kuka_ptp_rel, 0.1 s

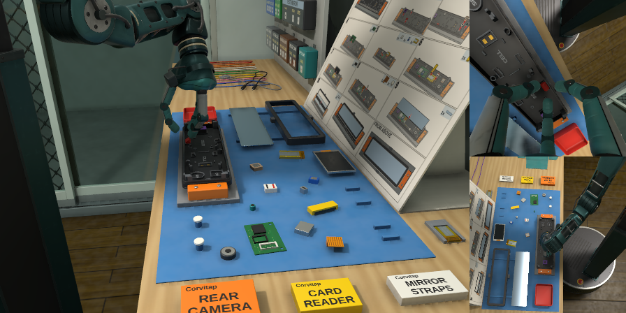R joints -82 11 82 -31 -112 -79, 153 304 63, -17 -10 -98, -86 51 10, 30, tips 0 -24 152, 20 11 152, -20 11 152. Torso joints 811. Base. Camera 594 -423 370, -37 83 -41, 92 40 -2

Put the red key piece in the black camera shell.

PTP_REL {A1 1.24, A2 0.64, A3 -1.31, A4 1.60, A5 0.25, A6 -1.27}
GRIP(30.3)
